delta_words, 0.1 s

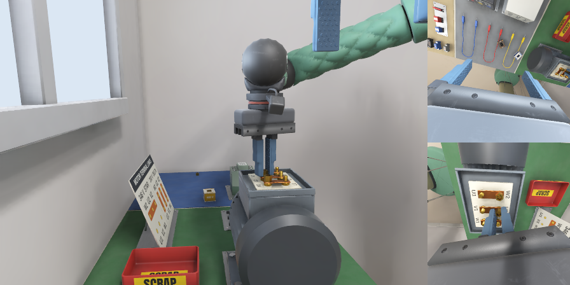R 97 159 615, 0 100 1, -95 0 -31, 12. L 104 -42 221, 0 100 0, -11 0 99, 110. Base. Camera 389, 0 16 99, 100 3 0

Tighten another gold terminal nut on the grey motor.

R right 1 up 1 near 1 tipnear 1 cw 28 close 12 L right 0 tipaway 0 B500500500
